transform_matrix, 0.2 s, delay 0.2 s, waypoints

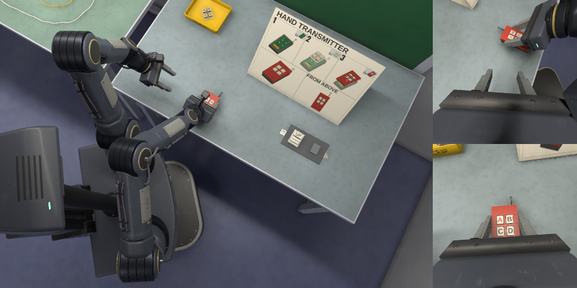R 382 323 32, 47 48 -74, 71 -71 -2, 56. L 251 406 108, 53 -25 -81, -42 -91 0, 55. Base. Camera 308 -131 1348, 5 21 -98, 98 -21 0
right matrix: 0.531 0.705 0.469 0.382 0.514 -0.709 0.484 0.323 0.674 -0.016 -0.739 0.032; gripper: 0.056
left matrix: 0.737 -0.424 0.527 0.251 -0.344 -0.905 -0.249 0.406 0.582 0.002 -0.813 0.108; gripper: 0.055
base: 0.000 0.000 0.000

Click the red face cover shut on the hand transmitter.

right matrix: 0.524 0.706 0.476 0.382 0.506 -0.708 0.493 0.323 0.685 -0.018 -0.728 0.026; gripper: 0.074
left matrix: 0.737 -0.424 0.527 0.251 -0.344 -0.905 -0.249 0.407 0.583 0.003 -0.813 0.108
base: 0.000 0.000 -0.001
